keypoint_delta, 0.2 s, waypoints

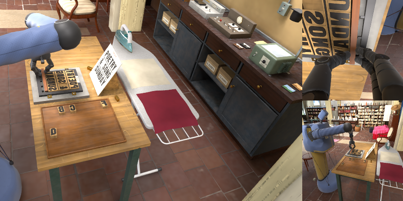R -512 984 1293, -4 99 14, -92 2 -40, 11, tips 0 -17 176, 15 17 178, -15 17 178. Base. Camera 1917, 12 64 76, 98 -18 0

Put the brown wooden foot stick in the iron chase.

R501504497488500500508499509t500517493i500485494m500486494 B500500500
